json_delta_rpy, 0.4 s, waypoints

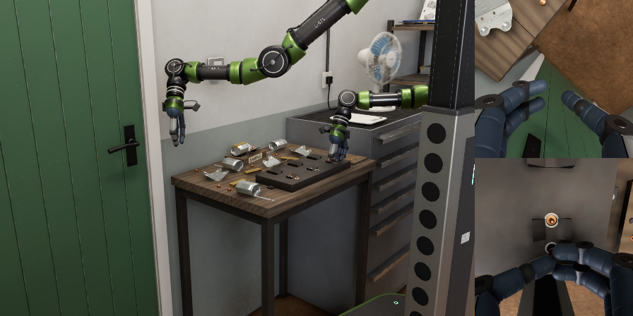R 320 78 40, 7 -10 -99, 29 -95 11, 0, tips 0 -8 129, 12 8 131, -12 5 130. L 494 680 183, 0 0 -100, -77 64 0, 17, tips 0 17 146, 12 -17 147, -12 -17 147. Base. Camera -891 1354 558, 80 -53 -28, -56 -83 -2

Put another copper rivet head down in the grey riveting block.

{"right": {"position": {"x": 0.2, "y": 1.7, "z": -4.0}, "rotation": {"roll": 0.6, "pitch": 0.0, "yaw": -0.5}, "thumb": {"thumb_x": 0.0, "thumb_y": 1.4, "thumb_z": -1.3}, "index": {"index_x": 0.0, "index_y": -2.6, "index_z": -1.7}, "middle": {"middle_x": 0.0, "middle_y": -0.1, "middle_z": -0.2}}, "left": {"position": {"x": -0.2, "y": -0.3, "z": 0.1}, "grip": 0.14, "thumb": {"thumb_x": 0.0, "thumb_y": 0.3, "thumb_z": -0.1}, "index": {"index_x": 0.0, "index_y": -0.6, "index_z": -0.4}, "middle": {"middle_x": 0.0, "middle_y": -0.6, "middle_z": -0.4}}, "base": {"forward": 0.0, "left": -0.1, "turn_left": 0.0}}
